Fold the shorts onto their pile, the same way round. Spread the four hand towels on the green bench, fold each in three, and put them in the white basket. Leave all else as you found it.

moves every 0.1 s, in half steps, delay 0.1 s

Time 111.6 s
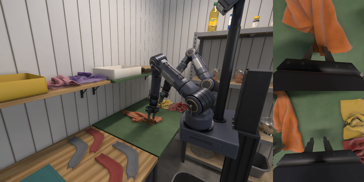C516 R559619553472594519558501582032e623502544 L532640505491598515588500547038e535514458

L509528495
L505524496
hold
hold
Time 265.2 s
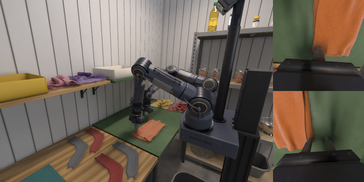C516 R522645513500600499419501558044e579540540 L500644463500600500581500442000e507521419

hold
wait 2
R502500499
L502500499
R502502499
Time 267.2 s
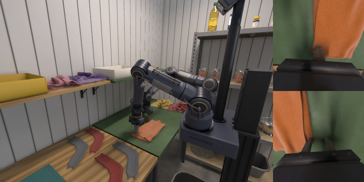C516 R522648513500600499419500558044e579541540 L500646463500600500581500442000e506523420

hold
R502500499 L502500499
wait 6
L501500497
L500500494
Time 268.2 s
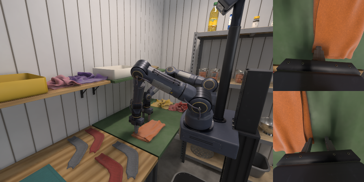C516 R522648513500600499419500558044e578541540 L500647463500600500581500442000e506523420

L499500490
L497502486
L497500486
L497500486
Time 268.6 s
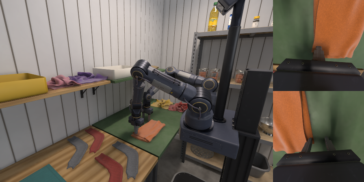C516 R522648513500600499419501558044e578541540 L499647462500600500581500442000e506523419

L496500487
R503500501 L496502487
L496500487
L496500487
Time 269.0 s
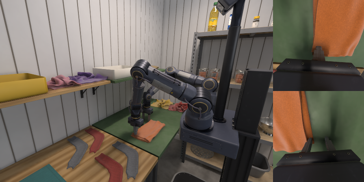C516 R522648513500600499419500558044e579541540 L498647460500600500581500442000e506523417

L498500488
hold
L501500496
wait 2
L501500496
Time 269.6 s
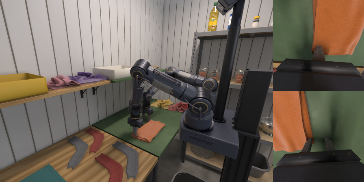C516 R522648513500600499419500558044e579541540 L498647458500600500581500442000e505522416

L497500492
L496502489
L494500489
L494500489
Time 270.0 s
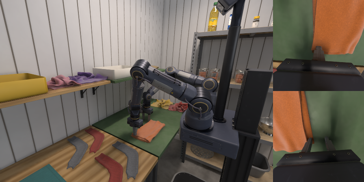C516 R522648513500600499419500558044e579541540 L497647457500600500581500442000e505522415

L494500489
hold
L499500496
L501500497
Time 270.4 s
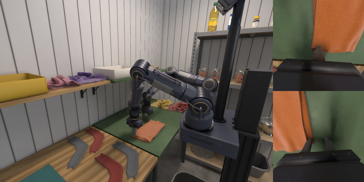C516 R522648513500600499419500558044e579541540 L496647456500600500581500442000e505522414

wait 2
R502488499502500499500 L502488499500500500510
R504474499 L506476498500500500522
R514464491 L515466495
R527462485503498501503 L525466492498500501532
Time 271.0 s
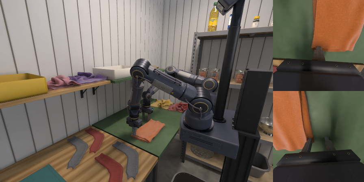C516 R523645513500600500419500558044e580538540 L496644455500600500581500442006e507519412

R542470475 L531474485
R552482468500500500504 L533484480500500500512
R557488464 L535488480
R556490464e513476500 L536490482500500500507
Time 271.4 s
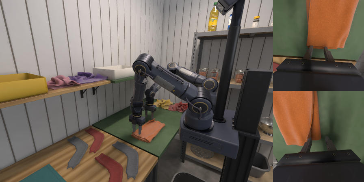C516 R530640508500600501418499558048e582531539 L502639453500600500581500442039e509515411

R557490464e513478500 L535490480
R557492464 L535492480500500500503
R549492471 L530494483
R535496480 L521496489
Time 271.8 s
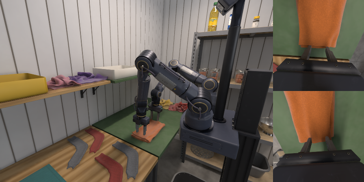C516 R543638500500600501419500558048e584524538 L509637448500600500581500442049e513510411

R520498489 L513498494
L505498496
hold
hold
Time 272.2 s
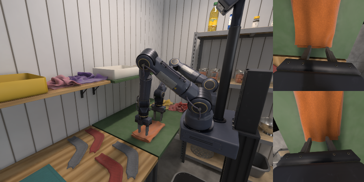C516 R546637498500600501419500558048e585523538 L511637447500600500581500442049e513509411

R509504495500500500504 L509504497501498502503
R517510488501498502508 L519510494501498502506
R522520484501496504500 L524522490501498504500
R520528485501496504500 L522530490503496503500
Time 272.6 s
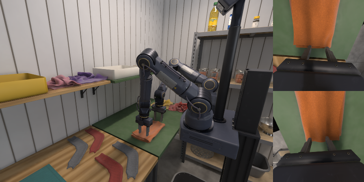C516 R547638497500600501418499558048e584523537 L513638446499600500582501442049e514509413

R513532489 L517532494
R505526496501500502500 L508526497
R502514499 L504514499
R502504499
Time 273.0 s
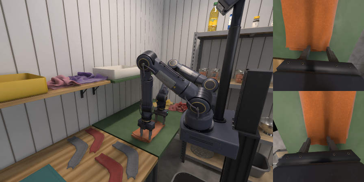C516 R550645495498600501417497556056e580526535 L516645445498600502583502444055e513511422

hold
hold
L502500499
R502502499 L502502499
R502504499 L502504499
